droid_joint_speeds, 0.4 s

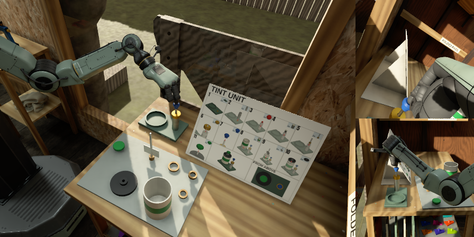R joints -40 36 76 -44 -76 58, 735 361 177, 34 -2 -94, 88 -33 33, 0, tips 28 53 96, 23 57 149, 8 52 89, -13 48 80. Torso joints 626. Camera 1011 -292 770, -26 67 -70, 91 41 5

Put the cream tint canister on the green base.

[0.00, 0.05, 0.09, 0.02, -0.10, -0.10, 1.00, 0.000, 0.000, 0.000, 0.000, 0.006, 0.000, 0.000, 0.000, 0.000, 0.000, 0.000, 0.000, 0.000]
